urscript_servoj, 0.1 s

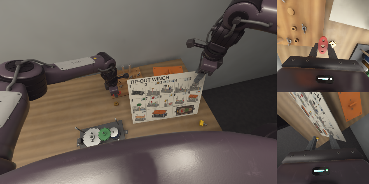R joints 129 70 -127 117 -84 11 75, 409 -335 1173, 0 0 -100, 86 -51 0, 44. L joints 77 10 -112 61 -61 -1 60, 530 64 923, 1 0 -100, -99 -10 -1, 33. Torso joints 919. Base. Head -10 60. Camera 124 -15 1613, 49 -8 -87, -17 -98 0
servoj([2.2463, 1.2172, -2.2237, 2.0492, -1.4592, 0.1846, 1.3055]) # right
rq_move(152) # right
servoj([1.3360, 0.1761, -1.9617, 1.0725, -1.0733, -0.0185, 1.0435]) # left
rq_move(179) # left
set_torso([0.919])
set_base([0.000, 0.000, 0.0000])
set_head([-0.1739, 1.0470])

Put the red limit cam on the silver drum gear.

servoj([2.2455, 1.2192, -2.2250, 2.0492, -1.4582, 0.1821, 1.3040]) # right
servoj([1.3851, 0.3714, -1.9317, 1.4129, -1.1164, -0.1128, 0.8594]) # left
rq_move(255) # left
set_base([0.000, 0.000, -0.0001])
